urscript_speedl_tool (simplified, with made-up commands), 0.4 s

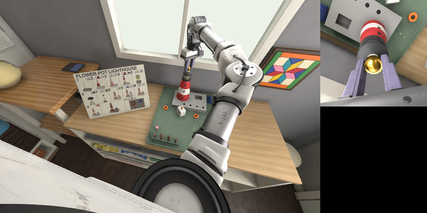R 169 417 631, 0 100 0, -88 0 -47, 25. Base. Camera 697, 0 78 63, 100 0 0

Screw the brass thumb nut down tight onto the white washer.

speedl(in_tool([0.000, 0.000, 0.000, 0.00, 0.00, 0.00]), a=5)
rq_move(162)
set_base([0.000, 0.000, 0.000])
